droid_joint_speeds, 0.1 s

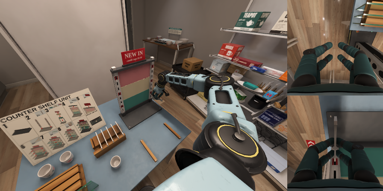R joints 89 75 -105 76 93 -61 -87, 514 -526 864, 24 -1 -97, 5 100 0, 0, tips 19 -7 130, 19 7 130, -19 6 131, -19 -7 131. L joints 95 133 -84 130 -87 100 -93, 204 499 984, 0 0 -100, 0 -100 0, 12, tips 19 15 131, 19 -14 131, -19 -14 131, -19 14 131. Torso joints 677. Base. Head -40 40. Camera 116 -55 1387, 59 -49 -64, -64 -77 0

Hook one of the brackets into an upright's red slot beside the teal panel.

[-0.02, -0.14, 0.02, -0.18, 0.03, -0.05, -0.05, 1.00, 0.000, 0.000, 0.000, 0.000, 0.000, 0.000, 0.000, 0.000, 0.000, 0.000, 0.000, 0.000, 0.00, 0.02, 0.00, 0.01, 0.00, 0.00, -0.01, 0.89, 0.000, 0.000, 0.000, 0.000, 0.000, 0.000, 0.000, 0.000, 0.000, 0.000, 0.000, 0.000, 0.000, 0.000, 0.000, 0.00, 0.00, 0.00]
